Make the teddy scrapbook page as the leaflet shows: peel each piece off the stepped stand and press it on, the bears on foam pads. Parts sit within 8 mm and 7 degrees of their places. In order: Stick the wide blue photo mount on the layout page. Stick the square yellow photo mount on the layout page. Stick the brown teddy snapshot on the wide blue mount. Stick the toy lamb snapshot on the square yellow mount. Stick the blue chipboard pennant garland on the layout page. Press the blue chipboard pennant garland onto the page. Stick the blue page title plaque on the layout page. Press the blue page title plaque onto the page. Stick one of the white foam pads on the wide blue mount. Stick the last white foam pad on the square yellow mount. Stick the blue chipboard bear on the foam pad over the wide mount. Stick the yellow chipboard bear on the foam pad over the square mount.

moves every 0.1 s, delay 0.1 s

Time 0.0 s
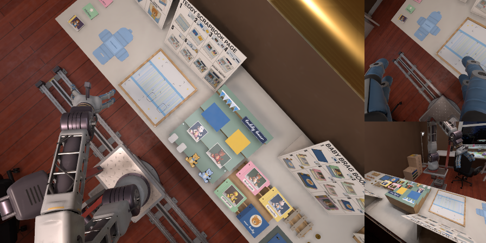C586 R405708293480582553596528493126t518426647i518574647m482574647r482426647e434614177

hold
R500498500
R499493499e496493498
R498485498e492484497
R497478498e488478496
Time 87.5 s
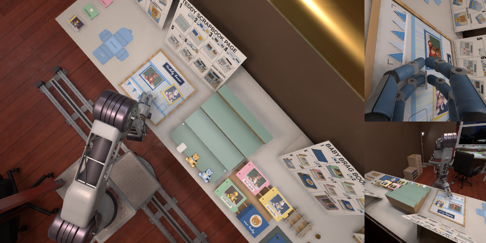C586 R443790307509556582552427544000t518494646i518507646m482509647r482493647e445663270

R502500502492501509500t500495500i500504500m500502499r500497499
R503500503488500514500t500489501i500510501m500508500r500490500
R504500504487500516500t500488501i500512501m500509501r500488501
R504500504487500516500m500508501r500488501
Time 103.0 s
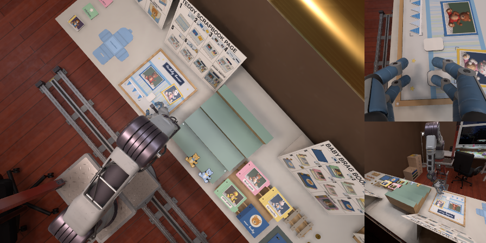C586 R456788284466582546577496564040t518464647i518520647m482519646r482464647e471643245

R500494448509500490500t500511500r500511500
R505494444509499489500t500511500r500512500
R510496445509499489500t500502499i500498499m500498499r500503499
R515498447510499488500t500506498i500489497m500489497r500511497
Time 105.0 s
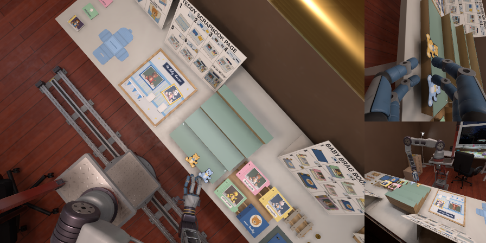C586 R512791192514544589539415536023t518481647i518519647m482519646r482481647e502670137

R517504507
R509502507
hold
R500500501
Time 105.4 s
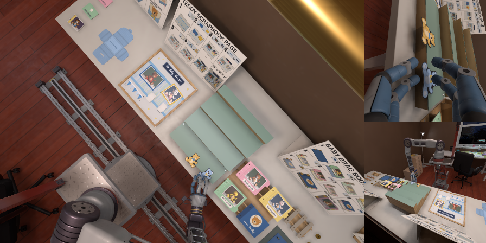C586 R518792194515542589537414534023t518481647i518519647m482519646r482481647e503672139

hold
Rt500502500i500498500m500499500r500502500
Rt500505500i500495500m500496500r500505500
Rt500505500i500495500r500505500
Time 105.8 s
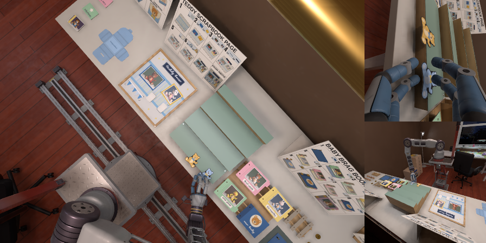C586 R518792194515542589537414534019t518483647i518517647m482518646r482483647e503672139

Rt500505500i500494500m500496500r500505500
Rt500505500i500494500m500496500r500505500
Rt500505500i500494500m500496500r500505500
Rt500505500i500494500m500496500r500505500
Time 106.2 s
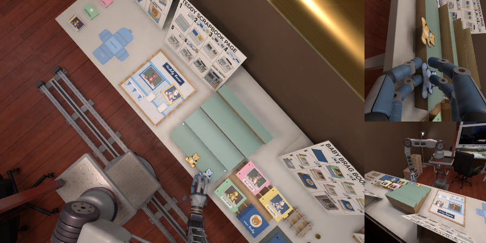C586 R518792194515542589537414534007t518488647i518512647m482514646r482488647e503672139

Rt500505500i500494500m500496500r500506500
Rt500505500i500495500m500496500r500506500
Rt500504500m500495500
R500498500t500502499i500496498m500498499r500503498
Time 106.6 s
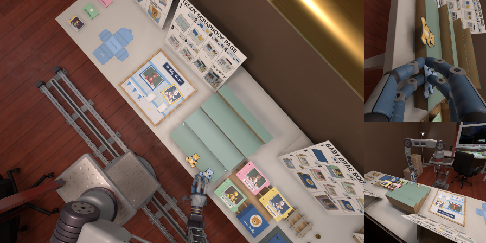C586 R518792194515542589537414534000t518494647i518507648m482510647r482493648e503672139

R499491499t500503498i500493497m500495498r500506497
R498481499
R496471499i500494497m500495498
R493467502i500494497
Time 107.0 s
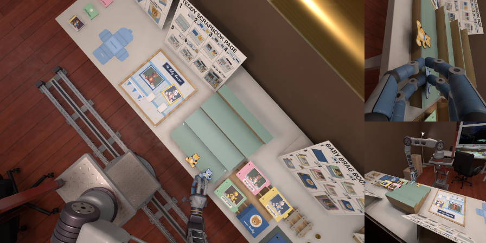C586 R518785194515542589537414534000t518493647i518506647m482510647r482495646e501664139

R486474511
R479484522
R471493532500500501500
R466497537
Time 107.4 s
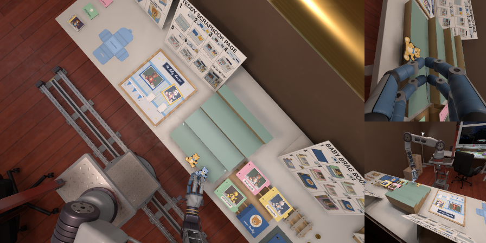C586 R509777202515543589538414535000t518493647i518505647m482510647r482495646e501656145

R464500540499500501500i500495498
R464500540499500501500t500503498
R463500540499500501500
R463500540499500501500
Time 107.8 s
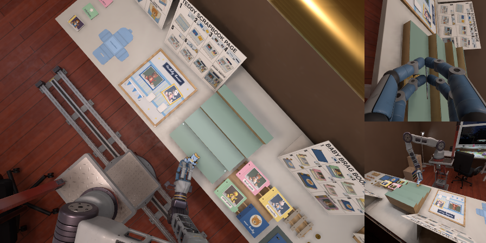C586 R496777217515544589539415536000t518493646i518506647m482510647r482495646e504657156

R464500540499500501500
R464500539t500503499i500496498
R464500539500500501500
R464500540499500502500
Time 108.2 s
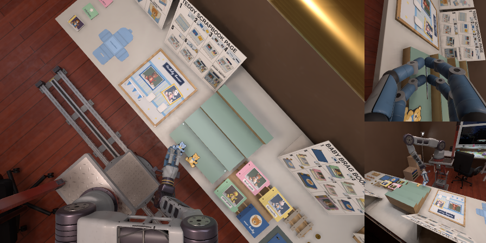C586 R479777236514545588540416537000t518493646i518506647m482510647r482495646e507662184

R464499540
R464500540
R466500541500500501500t500502499
R468501544499500501500
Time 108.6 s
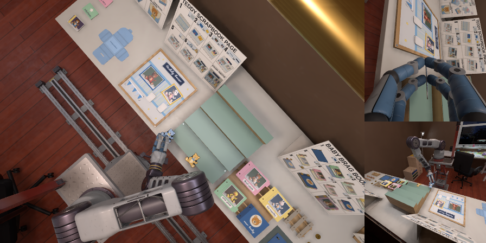C586 R464777254513547588542417538000t518493646i518506647m482510647r482495646e499666218

R471502545499500501500
R474503547i500496498
R478504548500501501500
R480505550499501501500
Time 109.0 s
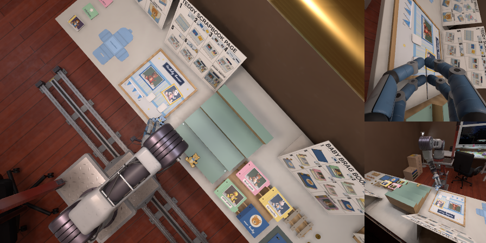C586 R454778271512547587543418538000t518493646i518506647m482510647r482495646e482666244

R481505550499501501500
R482505550499500501500
R483506548499500501500
R485508544499501501500
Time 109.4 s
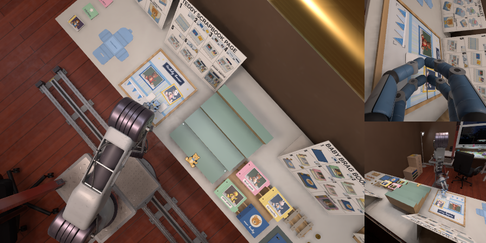C586 R446780295512549587545420539000t518493646i518506646m482510647r482495646e452660266

R488515533
R493520521
R497520510
R499515503
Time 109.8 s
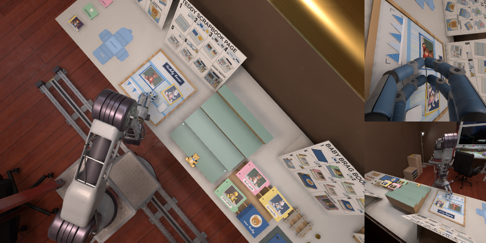C586 R442786305512549586546420539000t518493646i518506646m482510647r482495646e444663271

R500508500
R500503499
hold
hold
R502498502495500505500i500497498m500496498
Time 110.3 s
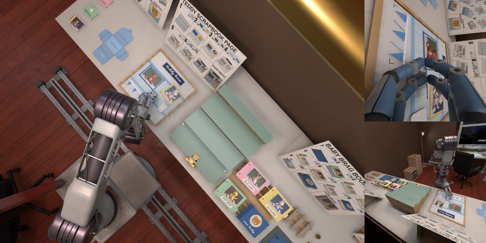C586 R442790305512549586546420539000t518493646i518506646m482510647r482495646e443668272

R503497504491500510500t500497499i500503499m500501499r500498499
R505495504490500512500t500487500i500513500m500509500r500488500
R506496504490500512500t500481500i500520500m500514500r500481500
R506498504489500512500i500518501m500514501r500481501
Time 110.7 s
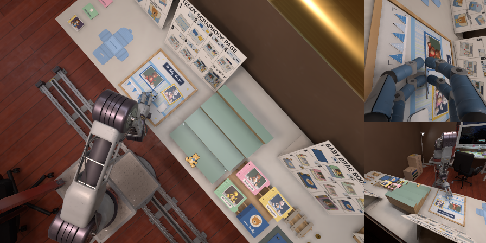C586 R444789307505559580556432547011t518485646i518512646m482513646r482490646e447657268

R505500505489500511500t500492500r500486500
R504502504490500511500t500498500i500504500m500504500r500492500
R503503502491500511500i500501500r500498500
R503504501491500510500t500501500r500501500
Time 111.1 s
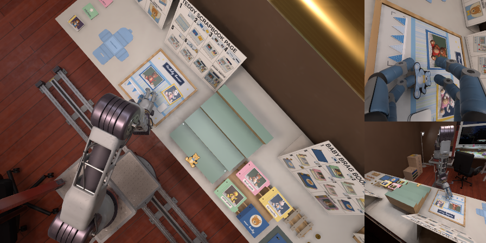C586 R445789308495570571566449555036t518474646i518526646m482525647r482473646e450651264

R501505500491500510500
R500505500491500510500i500499500r500502500
R501505500492500509500
R501505500493500509500
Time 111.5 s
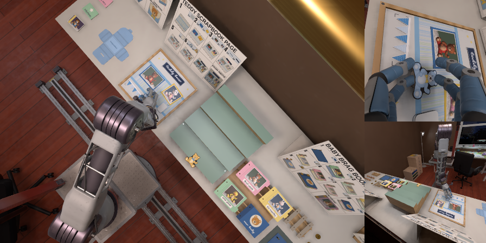C586 R446791308484577562572467560035t518475646i518526646m482525647r482475646e452649262

R500505500493500508500
R500503500493499508500
R500502500493499508500r500500501
R501503501492500509500
